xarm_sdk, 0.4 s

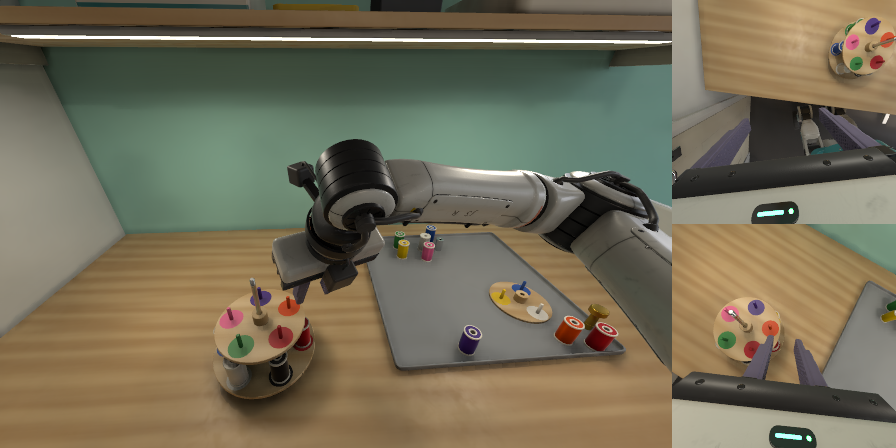R 463 -100 163, 47 6 -88, 13 -99 0, 39. L 370 269 297, 0 0 -100, 0 -100 0, 128. Base. Head -20 30. Camera 155 -31 472, 81 -29 -50, -34 -94 0
right.set_servo_cartesian([463.0, -100.0, 163.0, -180.0, -28.0, 7.3])
right.set_gripper_position(256)
left.set_servo_cartesian([369.8, 269.1, 297.1, 179.9, 0.0, 0.0])
left.set_gripper_position(850)
base.move(0.0, 0.0, 0.0)
head.move(-19.8, 30.0)

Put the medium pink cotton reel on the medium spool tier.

right.set_servo_cartesian([500.7, -188.7, 146.3, -180.0, -28.0, 6.8])
right.set_gripper_position(276)
left.set_servo_cartesian([369.9, 269.4, 296.8, 180.0, 0.0, 0.1])
head.move(-19.7, 30.1)
